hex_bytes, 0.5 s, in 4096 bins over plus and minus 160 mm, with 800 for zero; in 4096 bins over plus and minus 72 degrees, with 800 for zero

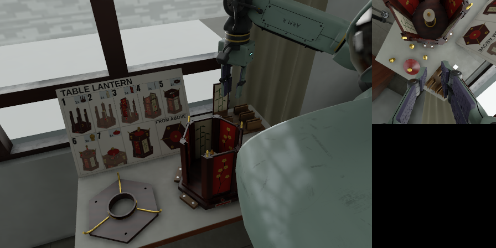R 122 384 645, -1 100 -1, -80 0 60, 28. Base. Camera 653, -3 62 79, 100 4 0

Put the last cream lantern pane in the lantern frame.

3D9B6897E801801A00B9A800800800
